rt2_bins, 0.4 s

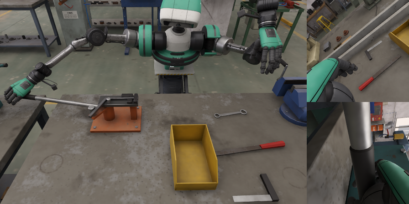R 459 -886 55, 1 -73 -68, 97 -15 18, 20, tips 17 30 124, 21 64 125, 4 65 125, -12 65 122, -27 67 109. L 566 267 327, 1 0 -100, -100 0 -1, 96, tips 15 12 123, 21 -106 124, 4 -106 125, -13 -107 122, -28 -104 102. Camera 1270 -167 707, -77 1 -64, 1 100 0

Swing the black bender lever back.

0 128 128 128 128 128 128 242 128 128 128 128 128 128 128 128 128 128 128 128 128 128 128 128 128 128 128 128 128 0 128 128 128 128 128 128 128 128 128 128 128 128 128 128 128
